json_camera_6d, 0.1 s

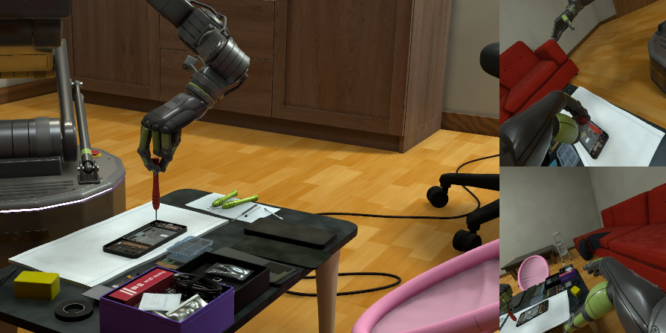R -567 -84 1221, 84 45 30, 31 6 -95, 96, tips 15 -12 123, 21 106 124, 4 106 125, -13 107 122, -28 104 102. L -165 -3 1422, -15 95 28, 83 -3 55, 0, tips 14 -40 124, 24 -56 126, 6 -54 125, -11 -43 56, -22 -42 51. Camera 796, 2 -96 -28
{"right": {"position": [-0.567, -0.084, 1.221], "rotation": [0.442, -0.892, 0.093, 0.312, 0.056, -0.948], "gripper": 0.096, "thumb": [0.015, -0.012, 0.123], "index": [0.021, 0.106, 0.124], "middle": [0.004, 0.106, 0.125], "ring": [-0.013, 0.107, 0.122], "little": [-0.028, 0.104, 0.102]}, "left": {"position": [-0.165, -0.003, 1.422], "rotation": [-0.530, -0.317, 0.786, 0.834, -0.032, 0.550], "gripper": 0.000, "thumb": [0.014, -0.040, 0.124], "index": [0.024, -0.056, 0.126], "middle": [0.006, -0.054, 0.125], "ring": [-0.011, -0.043, 0.056], "little": [-0.022, -0.042, 0.051]}}

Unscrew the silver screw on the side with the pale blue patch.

{"right": {"position": [-0.567, -0.084, 1.221], "rotation": [0.442, -0.892, 0.094, 0.312, 0.055, -0.948], "gripper": 0.096, "thumb": [0.015, -0.012, 0.123], "index": [0.021, 0.106, 0.124], "middle": [0.004, 0.106, 0.125], "ring": [-0.013, 0.107, 0.122], "little": [-0.028, 0.104, 0.102]}, "left": {"position": [-0.165, -0.003, 1.425], "rotation": [-0.707, -0.279, 0.650, 0.692, -0.085, 0.717], "gripper": 0.000, "thumb": [0.015, -0.048, 0.122], "index": [0.022, -0.050, 0.123], "middle": [0.006, -0.051, 0.123], "ring": [-0.011, -0.044, 0.056], "little": [-0.022, -0.042, 0.051]}}
